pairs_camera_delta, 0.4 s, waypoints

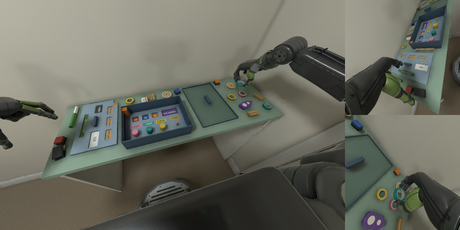R 354 -170 588, 20 53 83, -43 -71 56, 37, tips 16 21 124, 23 73 126, 6 72 125, -10 42 57, -22 42 51. L -423 42 345, 0 62 78, -48 69 -54, 96, tips 15 12 123, 24 -105 124, 6 -106 125, -10 -40 66, -21 -39 60. Base. Head -15 52. Camera 1264, 0 -62 -79

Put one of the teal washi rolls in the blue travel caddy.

R: position x=-91 y=+38 z=-29 rotation rx=-0.3 ry=-4.6 rz=-5.3 grip=-15 thumb thumb_x=+1 thumb_y=+15 thumb_z=-3 index index_x=-1 index_y=-7 index_z=-1 middle middle_x=+0 middle_y=-7 middle_z=-2 ring ring_x=+0 ring_y=+0 ring_z=+0 little little_x=+1 little_y=-1 little_z=+1 | L: position x=+0 y=+0 z=+0 rotation rx=+0.0 ry=+0.1 rz=-0.1 thumb thumb_x=+0 thumb_y=+0 thumb_z=+0 index index_x=-1 index_y=+0 index_z=+0 middle middle_x=+0 middle_y=+0 middle_z=+0 ring ring_x=+0 ring_y=+0 ring_z=+0 little little_x=+0 little_y=+0 little_z=+0 | base forward=+0 left=+1 turn_left=+0.0
